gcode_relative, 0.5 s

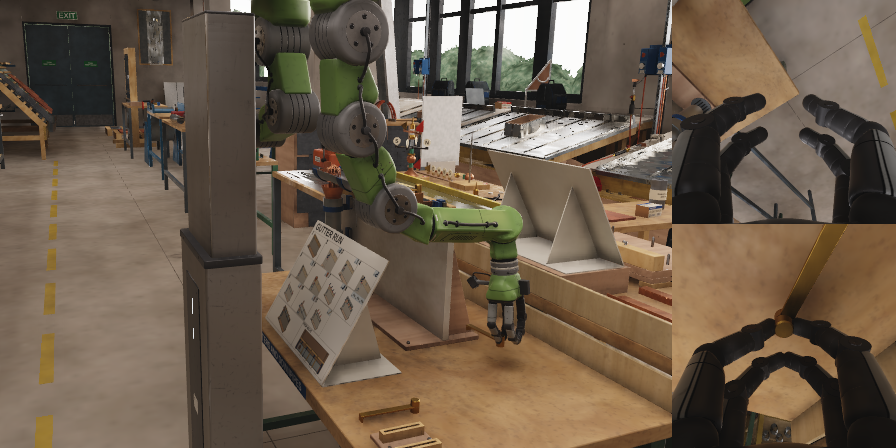R 488 -195 81, 7 -12 -99, 86 51 0, 9, tips 19 -12 145, 18 13 146, -18 4 145, -18 -4 145. L 32 590 352, 0 0 -100, -82 57 0, 33, tips 19 24 146, 18 -25 147, -18 -24 147, -18 24 147. Base. Camera -396 -1302 647, 37 90 -22, 92 -38 2

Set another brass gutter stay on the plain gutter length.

T1 G91 G1 X48.0 Y37.4 Z90.4 A0.5 B0.4 C7.5 S0.0
T2 G91 G1 X0.0 Y0.0 Z0.0 A0.0 B0.0 C0.0 S33.3
